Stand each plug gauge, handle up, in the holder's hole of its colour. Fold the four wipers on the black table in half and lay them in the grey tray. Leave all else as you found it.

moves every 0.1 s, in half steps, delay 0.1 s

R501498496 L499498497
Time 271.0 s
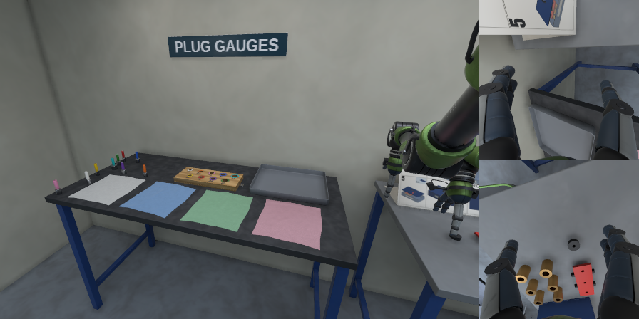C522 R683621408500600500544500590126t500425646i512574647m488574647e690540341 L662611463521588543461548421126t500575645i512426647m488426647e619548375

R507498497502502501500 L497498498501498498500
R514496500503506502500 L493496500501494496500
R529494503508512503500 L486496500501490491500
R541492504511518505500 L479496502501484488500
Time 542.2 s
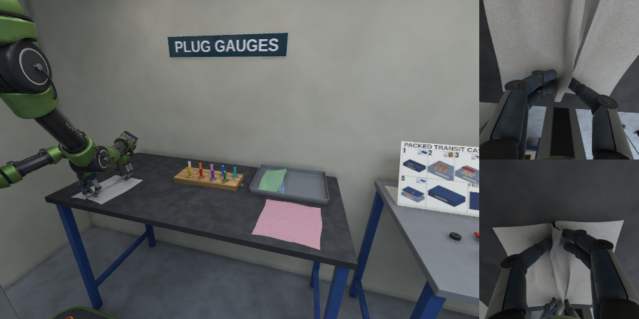C522 R339641528501600500596499472013t500482645i512512647m488513646e362577437 L321641482500600500596500472015t500519646i512489647m488487646e258592414

Ri500494499m500496500 Li500505500m500505500
Ri500493499m500496500 Li500505500m500505500
Ri500498499m500496500 Li500505500m500505500
Rm500496500 Li500505500m500505500
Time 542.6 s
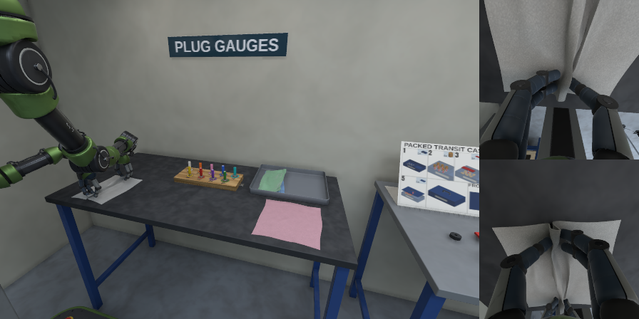C522 R339641528501600500596499472009t500482645i512507647m488509646e362577437 L321641482500600500596500472010t500520646i512494647m488491647e258592414

Ri500502500m500496500 Li500505500m500505500
Rm500496500 Lm500505500
Rm500495500 Lm500506500
Rm500495500 Lt500496498i500503498m500503498
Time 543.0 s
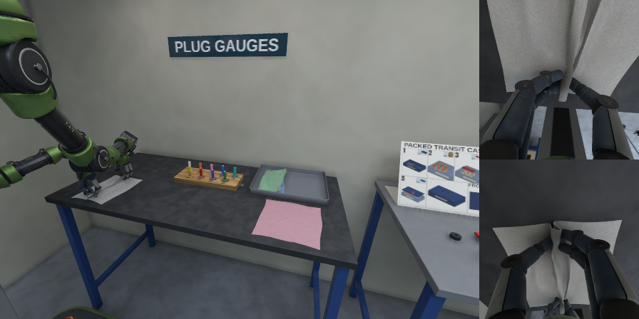C522 R339641528501600500596499472007t500482645i512508646m488505646e362577437 L321641482499600500596501472006t500520646i512498647m488495647e258592414

Rt500501500i500499500m500499500 Lt500492497i500506497m500506497
Rt500505498i500496498m500498498
Rt500507498i500494498m500497498
Rm500497498 Lt500495499
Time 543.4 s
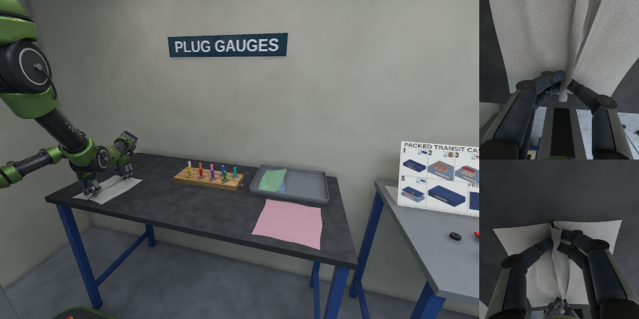C522 R339641528501600500596499472003t500484645i512506646m488502646e362577437 L321641482499600500596501472000t500516644i512500646m488497646e258593414

Ri500497499
hold
Rm500498499
hold
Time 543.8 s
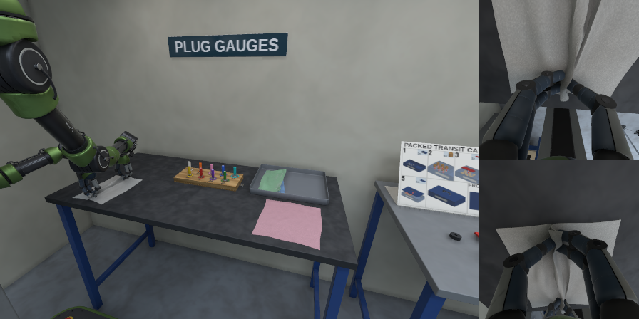C522 R339641528501600500596499472000t500487644i512503645m488501645e362577437 L321641482499600500596501472000t500515644i512500646m488498646e258593414

hold
R501492498 L501494498
R499486498 L501488498
R499478498 L501480498
R498472499 L503472497m500503499
R498464499 L503462497
